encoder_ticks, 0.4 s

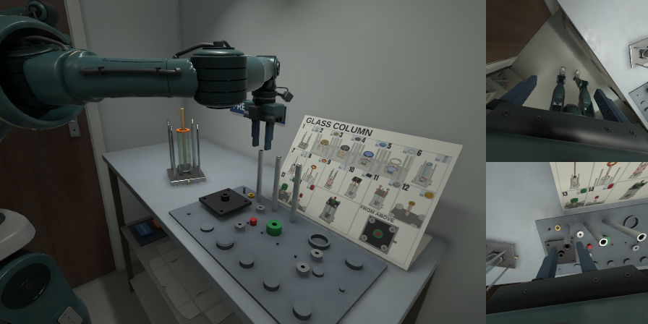R joints 105 85 -102 85 -89 93 -150, 397 -559 201, 0 0 -100, -51 -86 0, 36. L joints 108 39 -82 108 -70 104 -107, 393 137 338, 0 0 -100, 0 -100 0, 110. Torso joints 490. Base. Camera -299 -676 412, 91 22 -36, 25 -97 3
3237,3014,891,3010,1035,3102,344,36,3282,2492,1116,3280,1256,3228,829,110,490,0,0,2048

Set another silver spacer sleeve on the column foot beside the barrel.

3193,3016,873,3012,1037,3040,344,36,3282,2492,1116,3280,1256,3228,829,110,490,0,0,2048
